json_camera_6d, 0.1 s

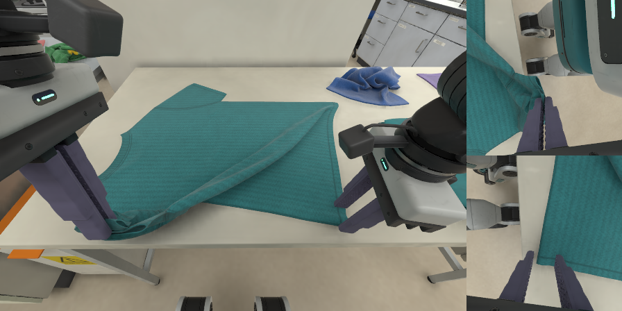R 209 110 337, 0 63 77, 17 -76 62, 36. L -160 83 218, 1 82 57, 2 57 -82, 4. Base. Head 0 49. Camera 1179, 0 -66 -75
{"right": {"position": [0.209, 0.110, 0.337], "rotation": [-0.986, -0.130, 0.103, 0.166, -0.763, 0.625], "gripper": 0.036}, "left": {"position": [-0.160, 0.083, 0.218], "rotation": [1.000, -0.015, 0.013, 0.019, 0.570, -0.822], "gripper": 0.004}, "base": [0.000, 0.000, 0.000], "head": [0.001, 0.850]}

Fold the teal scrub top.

{"right": {"position": [0.208, 0.115, 0.343], "rotation": [-0.985, -0.136, 0.106, 0.173, -0.762, 0.624], "gripper": 0.036}, "left": {"position": [-0.160, 0.083, 0.218], "rotation": [1.000, -0.015, 0.013, 0.019, 0.569, -0.822], "gripper": 0.006}, "base": [0.000, 0.000, 0.000], "head": [0.001, 0.849]}
